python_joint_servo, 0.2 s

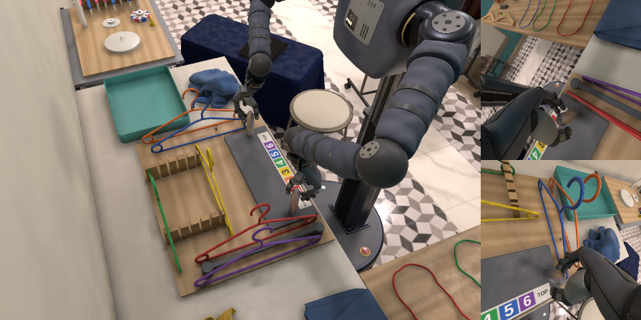R joints 30 47 -74 116 28 -88 119, 347 -183 133, -24 29 -93, 60 -71 -38, 35, tips 15 22 125, 24 72 125, 7 72 125, -10 40 66, -22 39 60. L joints 73 37 -123 110 72 -65 -126, 344 180 134, 34 -16 -93, 83 -40 38, 35, tips 15 -22 124, 23 -71 126, 6 -72 125, -10 -41 65, -22 -39 59. Torso joints 922. Base. Camera 752 750 1111, -23 -59 -77, -93 37 0
right.servo_j([0.524, 0.815, -1.300, 2.033, 0.491, -1.535, 2.078])
right.gripper.move(0.035)
right.move_thumb(0.015, 0.022, 0.125)
right.move_index(0.024, 0.072, 0.125)
right.move_middle(0.007, 0.072, 0.125)
right.move_ring(-0.010, 0.040, 0.066)
right.move_little(-0.022, 0.039, 0.060)
left.servo_j([1.271, 0.645, -2.139, 1.919, 1.259, -1.136, -2.198])
left.gripper.move(0.035)
left.move_thumb(0.015, -0.022, 0.124)
left.move_index(0.023, -0.071, 0.126)
left.move_middle(0.006, -0.072, 0.125)
left.move_ring(-0.010, -0.041, 0.065)
left.move_little(-0.022, -0.039, 0.059)
torso.move(0.922)
base.move(0.000, 0.000, 0.000)

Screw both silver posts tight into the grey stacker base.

right.servo_j([0.622, 0.866, -1.418, 2.038, 0.495, -1.352, 1.652])
right.move_ring(-0.010, 0.040, 0.065)
right.move_little(-0.021, 0.039, 0.060)
left.servo_j([1.215, 0.693, -2.053, 1.899, 1.306, -1.076, -1.808])
left.move_ring(-0.010, -0.040, 0.066)
left.move_little(-0.021, -0.039, 0.060)
